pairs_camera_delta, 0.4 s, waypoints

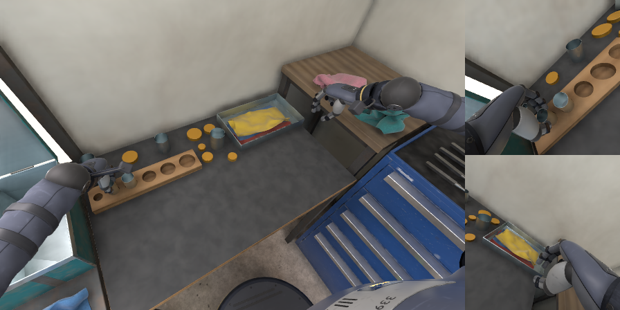R 276 -132 692, -18 44 88, -48 -82 31, 23, tips 15 28 125, 24 66 126, 6 65 125, -10 40 66, -21 39 60. L -363 87 655, -8 61 79, 36 76 -55, 22, tips 15 -27 124, 23 -64 125, 6 -65 125, -10 -43 56, -22 -42 51. Base. Camera 665, 8 -60 -80

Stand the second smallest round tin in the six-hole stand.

R: position x=+0 y=+0 z=+0 rotation rx=+0.1 ry=-0.1 rz=+0.0 grip=+1 thumb thumb_x=+0 thumb_y=-1 thumb_z=+0 index index_x=+0 index_y=+0 index_z=+0 middle middle_x=+0 middle_y=+0 middle_z=+0 ring ring_x=+0 ring_y=+0 ring_z=+0 little little_x=+0 little_y=+0 little_z=+0 | L: position x=-1 y=+5 z=+7 grip=-15 thumb thumb_x=+1 thumb_y=-15 thumb_z=-4 index index_x=-1 index_y=+8 index_z=-2 middle middle_x=+0 middle_y=+7 middle_z=-3 ring ring_x=+0 ring_y=+0 ring_z=+0 little little_x=+0 little_y=+0 little_z=+0 | base forward=+0 left=+0 turn_left=+0.0
